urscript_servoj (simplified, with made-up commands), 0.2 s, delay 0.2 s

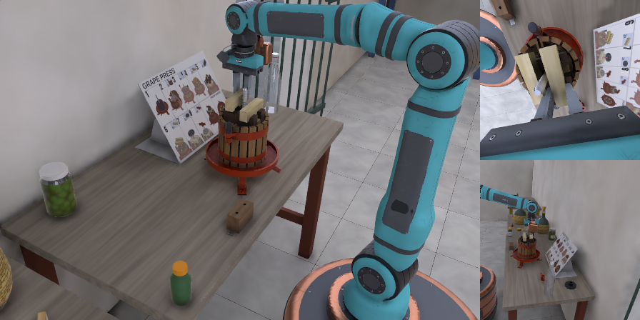R joints -4 -4 104 0 80 75, 612 41 258, -1 0 -100, 95 32 -1, 23. Camera -298 899 837, 61 -58 -55, -67 -74 4
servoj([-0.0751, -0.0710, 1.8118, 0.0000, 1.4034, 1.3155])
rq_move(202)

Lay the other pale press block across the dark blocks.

servoj([-0.0730, -0.0698, 1.8287, 0.0003, 1.3855, 1.3133])
rq_move(254)
